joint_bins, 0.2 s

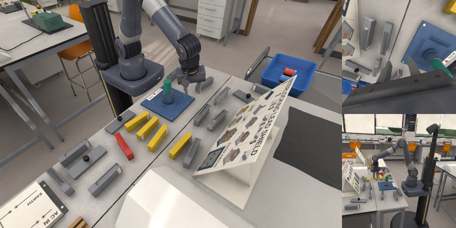R joints 12 31 87 13 65 34, 497 -46 132, 1 20 -98, -78 -61 -13, 42. Torso joints 559. Base. Camera 820 -595 644, -44 54 -72, 79 61 -3

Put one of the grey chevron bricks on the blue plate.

129 156 97 143 135 175 98 128 128 128 128
